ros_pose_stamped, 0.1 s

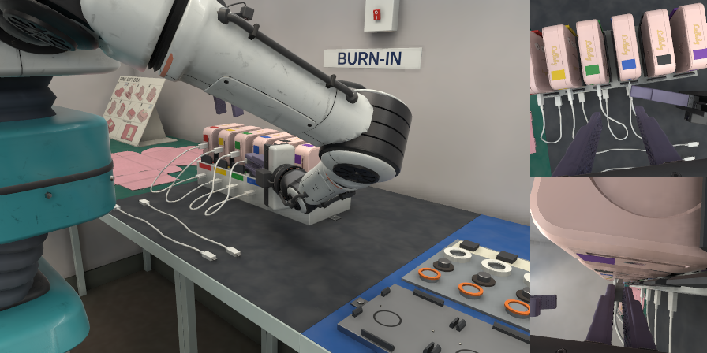R 543 92 116, 33 94 -1, -1 0 -100, 12. L 512 132 236, 18 0 -98, -2 -100 0, 50. Base. Camera -84 -599 349, 67 69 -28, 72 -70 0
right_pose: {position: {x: 0.5429, y: 0.0918, z: 0.1162}, orientation: {x: -0.699, y: 0.121, z: -0.115, w: 0.696}}
right_gripper: {position: 0.0119}
left_pose: {position: {x: 0.5124, y: 0.1321, z: 0.2361}, orientation: {x: 0.996, y: -0.008, z: 0.089, w: 0.001}}
left_gripper: {position: 0.0499}
base: {forward: 0.0000, left: 0.0000, turn_left: 0.000}

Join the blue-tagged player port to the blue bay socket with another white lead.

right_pose: {position: {x: 0.5428, y: 0.0915, z: 0.1162}, orientation: {x: -0.699, y: 0.121, z: -0.115, w: 0.696}}
right_gripper: {position: 0.0000}
left_pose: {position: {x: 0.5124, y: 0.1322, z: 0.2354}, orientation: {x: 0.996, y: -0.007, z: 0.089, w: 0.001}}
base: {forward: 0.0002, left: 0.0000, turn_left: 0.000}
